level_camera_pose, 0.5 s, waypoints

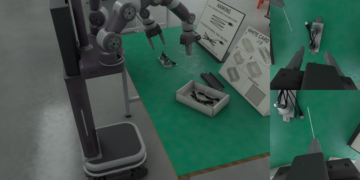R 272 743 1444, 7 100 3, 76 -7 64, 0. L 96 718 1535, 32 95 -3, -93 31 -20, 62. Base. Camera 838, -4 56 82, 100 7 0
R568686611507600503576493564000 L524680634532595497407531480062 B500500500

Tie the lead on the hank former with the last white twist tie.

R568686622510599506543490590000 L520683632546588494414547520070
